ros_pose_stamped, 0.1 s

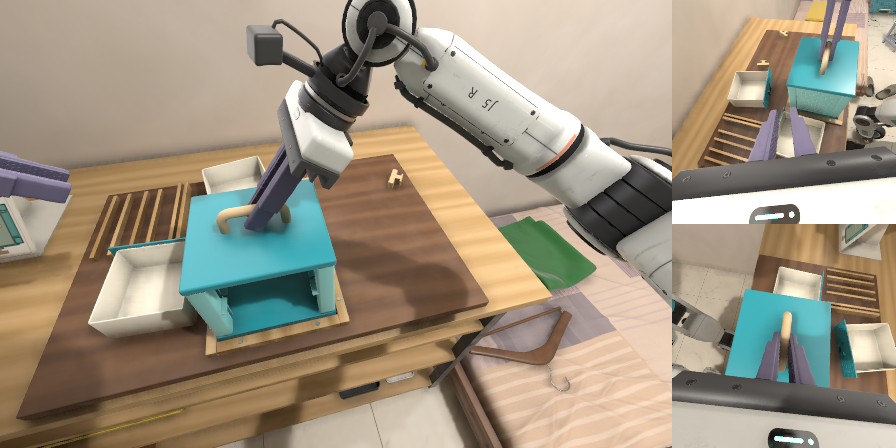R 423 103 204, -13 57 -81, 97 23 1, 13. L 418 326 266, 41 -58 -70, -82 -57 0, 20. Base. Camera 149 -1 487, 67 -1 -74, -1 -100 0
right_pose: {position: {x: 0.4231, y: 0.1034, z: 0.2037}, orientation: {x: -0.591, y: -0.746, z: -0.194, w: 0.240}}
right_gripper: {position: 0.0129}
left_pose: {position: {x: 0.4181, y: 0.3262, z: 0.2657}, orientation: {x: 0.819, y: -0.426, z: 0.342, w: 0.177}}
left_gripper: {position: 0.0196}
base: {forward: 0.0000, left: 0.0000, turn_left: 0.000}

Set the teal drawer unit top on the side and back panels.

right_pose: {position: {x: 0.4231, y: 0.1035, z: 0.2018}, orientation: {x: -0.590, y: -0.747, z: -0.193, w: 0.239}}
right_gripper: {position: 0.0321}
left_pose: {position: {x: 0.4180, y: 0.3264, z: 0.2658}, orientation: {x: 0.819, y: -0.426, z: 0.342, w: 0.177}}
base: {forward: -0.0001, left: 0.0000, turn_left: 0.000}
